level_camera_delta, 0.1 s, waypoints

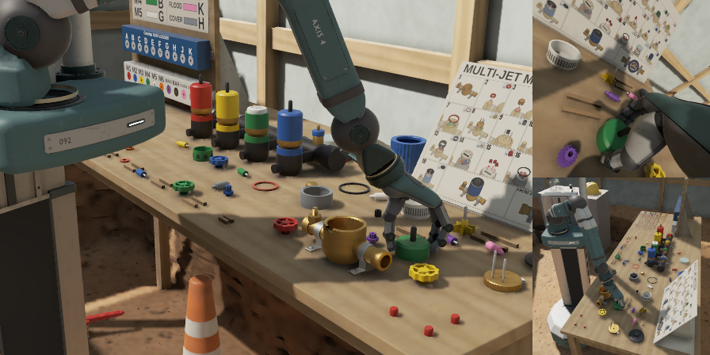R 253 483 1088, 0 100 0, 100 0 9, 54, tips 15 11 124, 24 80 125, 6 80 125. Base. Camera 504, 0 32 95, 100 -1 0

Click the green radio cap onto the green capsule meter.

R500500500500499500484t501512500i499498500m500498499 B500500499
